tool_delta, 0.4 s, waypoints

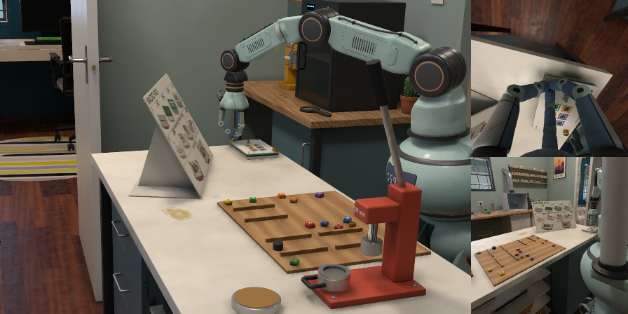R 7 545 2286, 0 100 0, 100 0 6, 2, tips 0 -9 145, 8 3 146, -8 6 146. Base. Camera 590, 1 26 96, 100 -2 0

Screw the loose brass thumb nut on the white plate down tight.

R501500505499500562502t500499501i500503501m499499500 B500500500
